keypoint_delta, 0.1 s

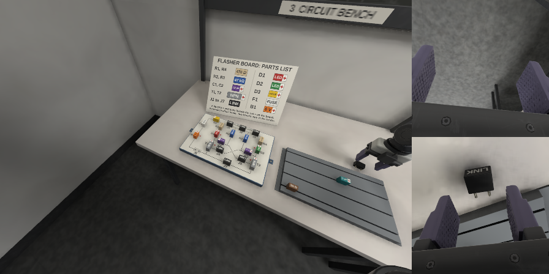R 684 516 276, 0 100 0, 75 0 -67, 55. L -564 290 66, 0 100 0, 43 0 90, 94. Base. Head -25 52. Camera 553, 0 79 62, 100 0 0

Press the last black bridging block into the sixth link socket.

R501503500 L500500500 B500500500
